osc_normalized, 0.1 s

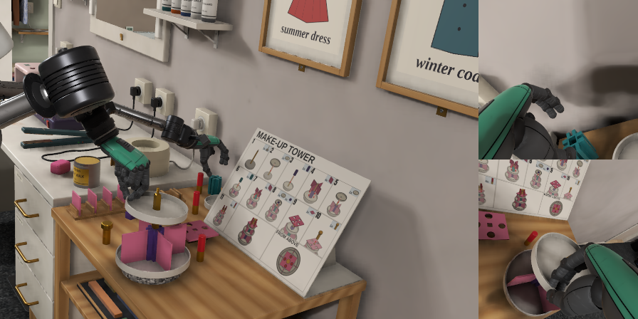R 466 -67 914, 0 -1 -100, 86 -50 1, 0, tips 16 38 125, 23 52 124, 7 49 123, -10 43 56, -22 42 51. L 820 308 829, 38 9 -92, -81 -44 -38, 52, tips 15 -13 125, 24 -80 125, 7 -80 126, -10 -40 66, -21 -39 60. Base. Camera 171 -1254 1432, 40 86 -32, 92 -38 11

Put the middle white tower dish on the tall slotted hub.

[0.000, 0.001, -0.069, 0.000, 0.000, 0.000, 1.00, 0.000, 0.000, 0.000, 0.000, 0.000, 0.000, 0.000, 0.000, 0.000, 0.000, 0.000, 0.000, 0.000, 0.000, 0.000, 0.000, 0.000, 0.000, 0.000, 0.000, 0.000, -0.08, 0.000, 0.000, 0.000, 0.000, 0.000, 0.000, 0.000, 0.000, 0.000, 0.000, 0.000, 0.000, 0.000, 0.000, 0.000, 0.000, 0.000, 0.000]
